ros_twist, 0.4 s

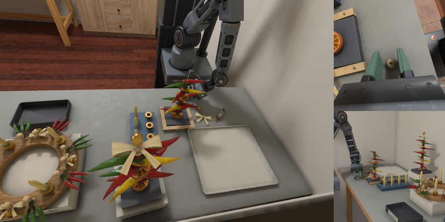R 328 -22 827, -5 -70 -71, -100 8 0, 32. Base. Camera 854 -262 1392, -59 18 -78, 13 98 13

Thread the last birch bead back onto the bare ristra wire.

twist: {linear: {x: -0.001, y: 0.000, z: -0.004}, angular: {x: 0.00, y: 0.00, z: 0.00}}
gripper: {position: 0.015}
cmd_vel: {linear: {x: 0.000, y: 0.000}, angular: {z: 0.000}}
